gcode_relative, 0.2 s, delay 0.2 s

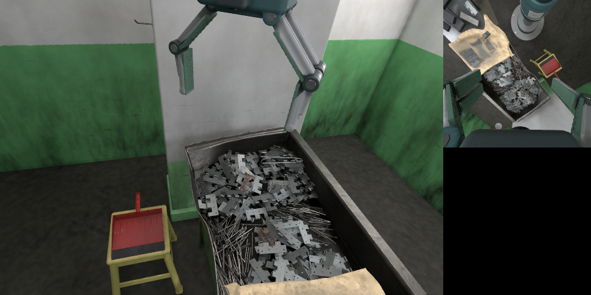R 501 -113 1365, 0 0 -100, -11 99 0, 164. Camera 185 -266 1561, 68 38 -63, 52 -85 6

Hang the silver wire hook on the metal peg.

G91 G1 X0.0 Y0.0 Z-22.1 A0.0 B0.0 C0.0 S163.9
